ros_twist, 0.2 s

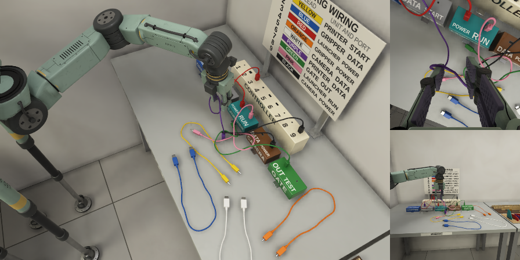R 810 -81 157, 17 10 -98, 54 -84 1, 36. Base. Camera 523 -655 896, 19 54 -82, 94 -33 0

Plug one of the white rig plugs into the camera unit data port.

twist: {linear: {x: -0.074, y: -0.031, z: 0.031}, angular: {x: 0.17, y: -0.28, z: -0.62}}
gripper: {position: 0.036}
cmd_vel: {linear: {x: 0.000, y: 0.000}, angular: {z: 0.00}}
